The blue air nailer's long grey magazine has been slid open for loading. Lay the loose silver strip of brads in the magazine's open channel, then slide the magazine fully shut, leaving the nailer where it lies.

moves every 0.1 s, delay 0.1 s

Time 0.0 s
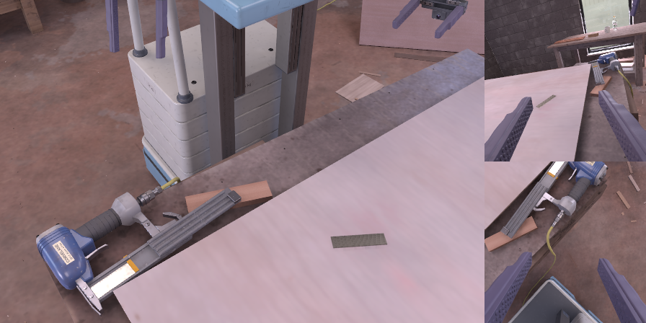C547 R451630435493592461405505530080e495516487 L587639468436511424425515565080e641560509

hold
R503501498501497500500
R507503496501492499500
R513505492502484498500 L500500500
R518507489504476496500
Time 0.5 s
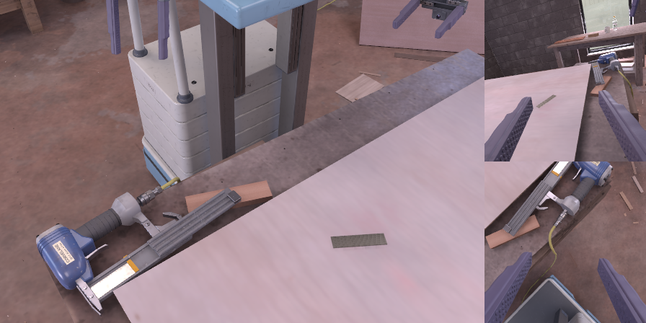C547 R453631434496592462403506525080e495516487 L587639468436511424425515565080e641560509

R523509487505470495500
R527511487505465495497
R529511487505463494500
R530512488505461494500
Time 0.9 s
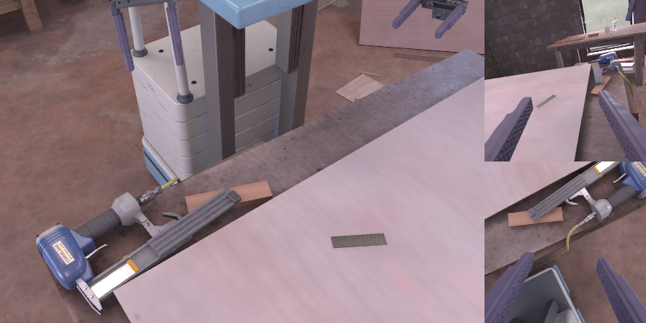C547 R461634430513594469401510489077e489517481 L587639468436511424425515565080e641560509

R530512488505461494500
R530512488504461493500
R529512488504461493500
R528512488504461493497
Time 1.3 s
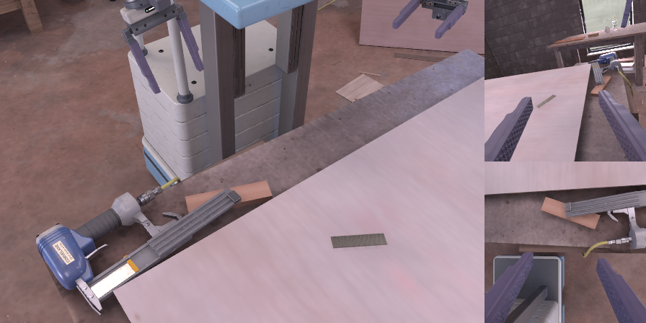C547 R471638425532594486418519446077e482521471 L587639468436511424425515565080e641560509

R528512489504461493500
R528512490504461494500
R527512491504461494500
R527512491504461493500
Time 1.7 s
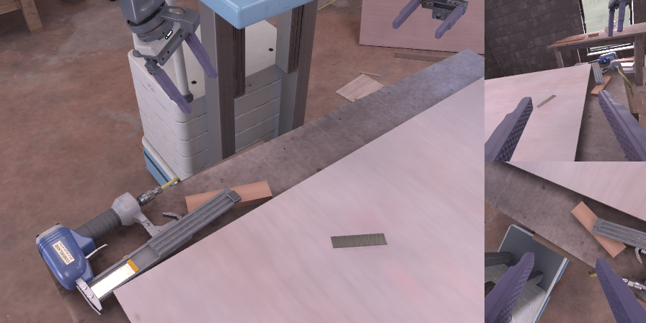C547 R481642421541591508454528416074e479526457 L587639468436511424425515565080e641560509

R526513491505461493500
R525513491504462493497
R525513491504462494500
R525512491504461493500
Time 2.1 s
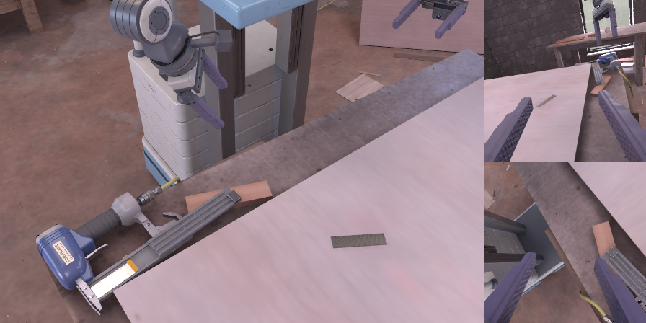C547 R491647418537586535505536407071e483536440 L587639468436511424425515565080e641560509

R524513490504461493500
R524513490505461493500
R523513490504462494500
R523513489504461494496
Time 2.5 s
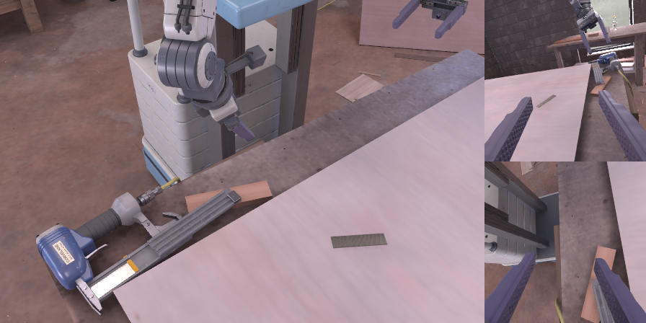C547 R498651414525582552545538419071e490543431 L587639468436511424425515565080e641560509

R523513488504461494500
R523513487505461494500
R524514487505462494500
R524514486505462494497
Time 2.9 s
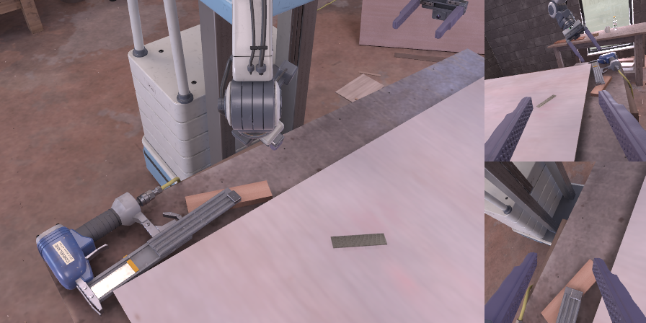C547 R506656410503577563579537451067e502553422 L587639468436511424425515565080e641560509

R524514485505461494500
R524514484505461494500
R524515483505461494500
R524516482505461494497
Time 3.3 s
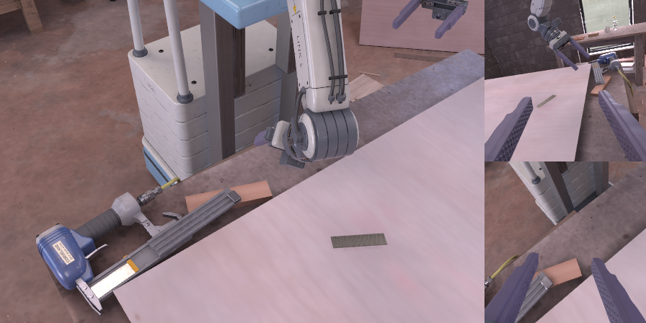C547 R515661405478574563595532495064e516563418 L587639468436511424425515565080e641560509

R525517481506461494500
R526517480506461494500
R527517479506461495500
R528518479506461495497
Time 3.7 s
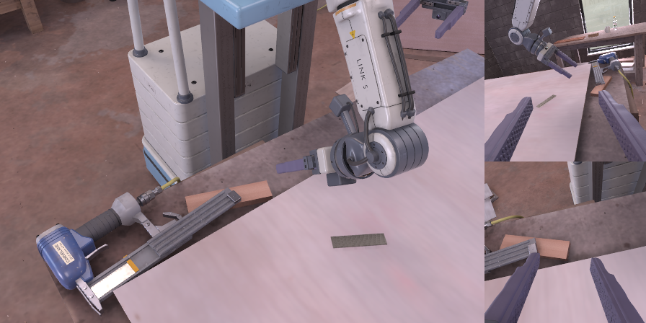C547 R523667398456572553588524541061e529574418 L587639468436511424425515565080e641560509

R529519478506461495500
R530520477506461495500
R530521476506461495500
R530523475507461496497
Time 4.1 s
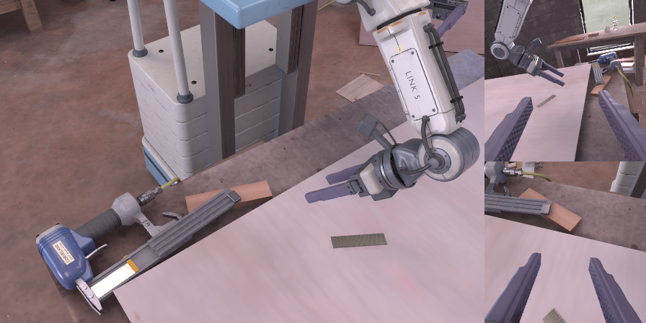C547 R533673390439572533560515578058e541583420 L587639468436511424425515565080e641560509

R529523475507463496500
R528521477506466497500
R525518480505470497500
R522516483505473498500
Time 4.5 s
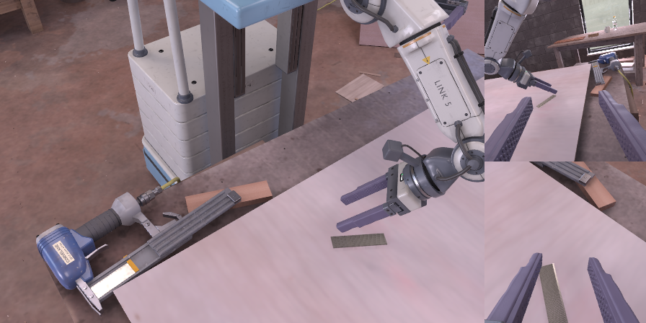C547 R543681381433573511522506597055e549593424 L587639468436511424425515565080e641560509

R517513486504479499500
R513510490503484499500
R509506493502490499500
hold
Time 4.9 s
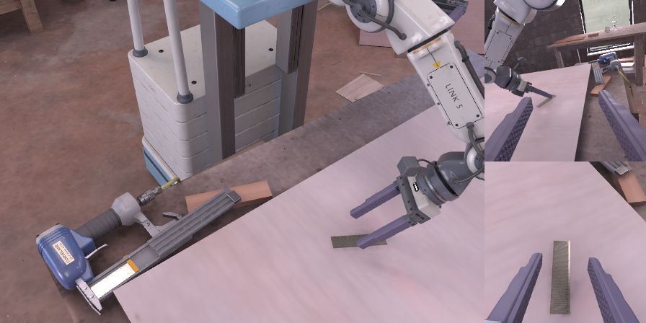C547 R549685377433574498497500600055e553599427 L587639468436511424425515565080e641560509

R502501499500498500500
hold
hold
R500499500500500500496
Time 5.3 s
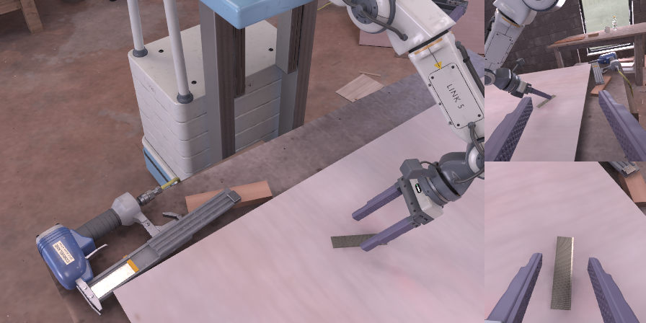C547 R550686376433574496494500600055e554599427 L587639468436511424425515565080e641560509

R500501500
R499503500500500500497
R499505500
R499505499500500500497
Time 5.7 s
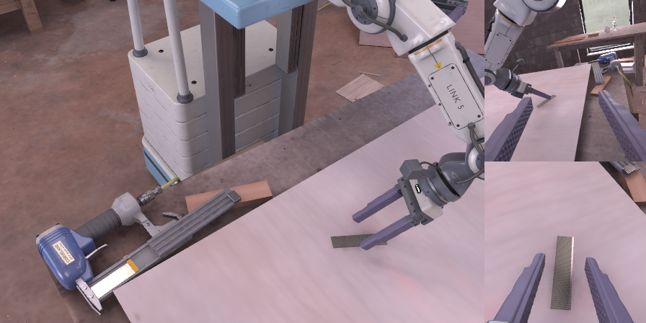C547 R550686376433574496494500600048e554600427 L587639468436511424425515565080e641560508

R499505499
R499505500500500500497
R499505500
R500505500
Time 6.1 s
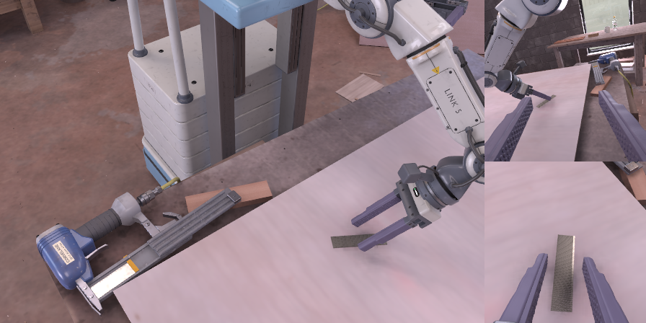C547 R550688376433574496494500600042e553601427 L587639468436511424425515565080e641560508

R500506500
R500506500500499500500
R500506500
R500507500
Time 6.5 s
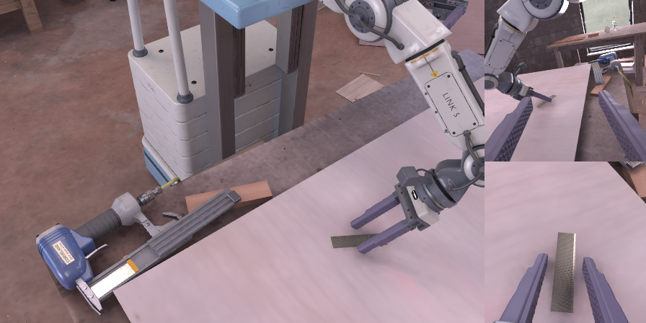C547 R550690376433574496493500600042e553603427 L587639468436511424425515565080e641560508

R500507500
R500500500
hold
hold
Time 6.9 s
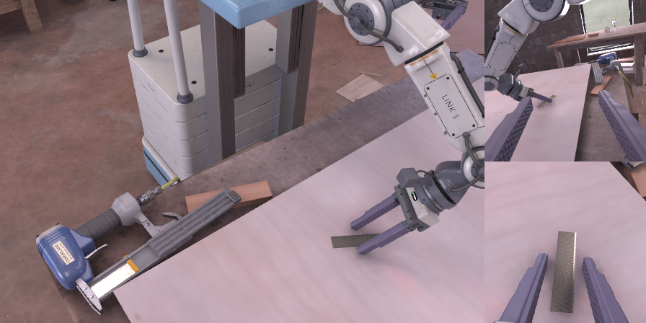C547 R550691376433574495493500600042e553605427 L587639468436511424425515565080e641560508

hold
hold
hold
R500500500500500500460
R500500500500500500460
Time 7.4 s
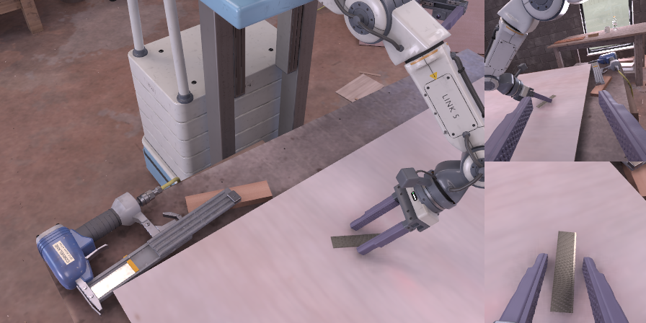C547 R550691376433574495493500600042e553604427 L587639468436511424425515565080e641560509

R500500500500500500467
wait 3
R493492497
R486483493500498501500
R474471488500497503500
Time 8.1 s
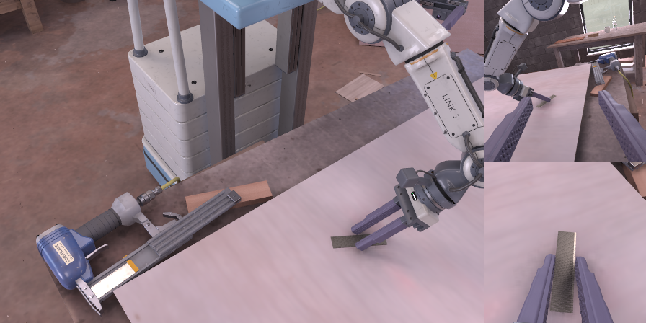C547 R548689376433574495493500600024e553601427 L587639468436511424425515565080e641560508

R464464485501495504500
R454465483501493505500
R447471484501492505500
R443479485500491504500
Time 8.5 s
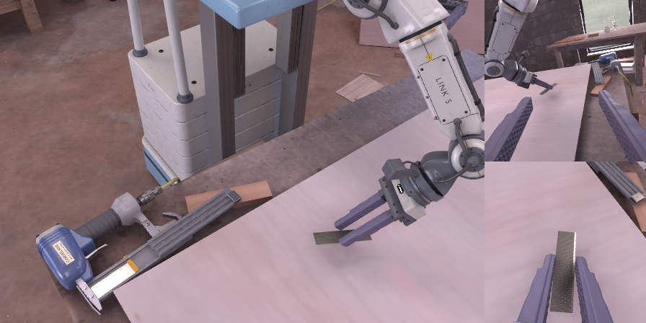C547 R538680371431572492488499599024e549589424 L587639468436511424425515565080e641560508

R440486486500491503500
R439491487500490503500
R438496489501490503500
R439500490501489502500
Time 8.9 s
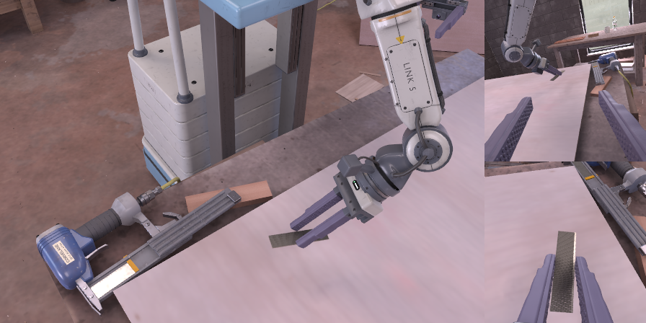C547 R517674366429569484477498597024e539577421 L587639468436511424425515565080e641560509

R439502491501489502500
R439503492502489501500
R439505493502489501500
R439506494502489500500
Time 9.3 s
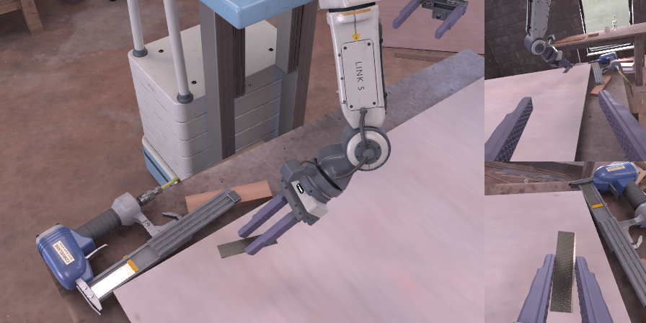C547 R496674363430567476464496593024e527571418 L587639468436511424425515565080e641560508

R439507496502489500500
R439509496502489499500
R440510497502489499500
R440513498502488499500
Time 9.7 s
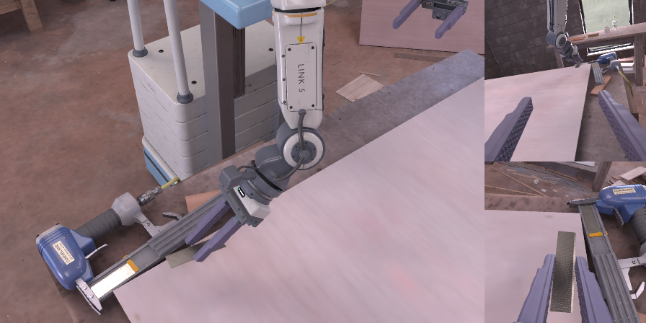C547 R474677361434568469452493588024e512568415 L587639468436511424425515565080e641560508

R442515499503488498500
R448517500503488498500
R457518501502490498500
R467516502502492499500
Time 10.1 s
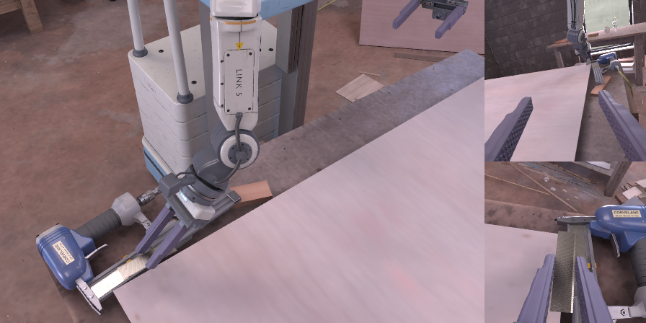C547 R454682361440571462440492580024e495569414 L587639468436511424425515565080e641560509

R476513501501494499500
R486508500
R494504500500498500500
hold
